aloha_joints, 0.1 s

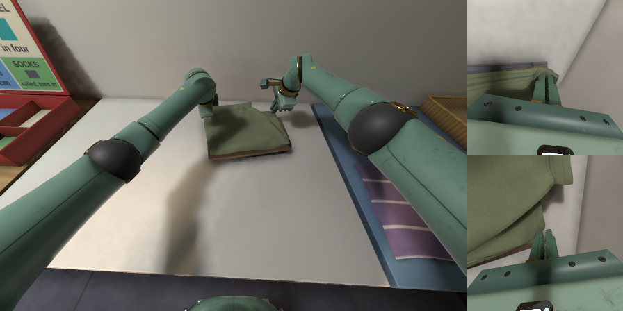R joints 96 7 -75 25 -126 74 -106, 789 -164 53, 40 15 -91, 89 17 42, 5. L joints 81 3 -50 49 47 -83 -23, 785 104 55, 61 4 -79, 78 13 61, 4. Torso joints 200. Base. Head 0 50. Camera 206 0 448, 64 0 -76, 0 -100 0
[1.419, 0.052, -0.873, 0.855, 0.818, -1.441, -0.393, 0.03, 1.682, 0.123, -1.306, 0.435, -2.192, 1.298, -1.844, 0.04, 0.200, 0.000, 0.000, 0.000, 0.000, 0.870]

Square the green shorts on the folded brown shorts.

[1.426, 0.053, -0.864, 0.865, 0.832, -1.468, -0.389, 0.07, 1.690, 0.146, -1.318, 0.483, -2.204, 1.313, -1.815, 0.07, 0.200, 0.000, 0.000, 0.000, 0.000, 0.870]
